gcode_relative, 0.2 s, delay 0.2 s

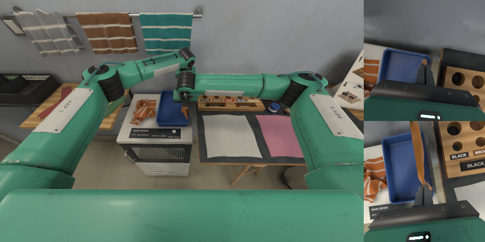R 606 -17 927, 42 0 -91, -1 -100 0, 2. L 810 -18 926, 41 1 -91, -1 -100 -1, 2. Base. Head 0 52. Camera 132 0 1388, 61 0 -79, 0 -100 0

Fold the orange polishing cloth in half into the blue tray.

T1 G91 G1 X-0.7 Y3.1 Z-10.2 A0.0 B0.4 C0.0 S0.0
T2 G91 G1 X0.1 Y2.2 Z-10.1 A0.0 B0.3 C0.1 S0.0
